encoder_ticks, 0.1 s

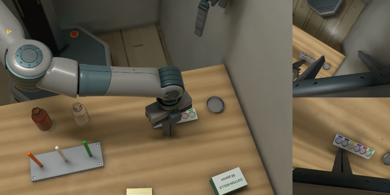R joints 79 17 -95 58 -103 75 -111, 782 -157 14, 12 -6 -99, 42 91 -1, 2. L joints 74 20 -53 79 67 -116 48, 706 157 210, 0 0 -100, 0 100 0, 128. Torso joints 716. Camera 948 -514 1013, -26 37 -89, 80 60 1
2945,2246,972,2713,880,2901,783,2,2889,2280,1443,2941,2806,730,2590,128,716

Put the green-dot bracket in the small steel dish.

2953,2248,974,2719,883,2909,784,4,2889,2280,1443,2941,2806,729,2590,128,716
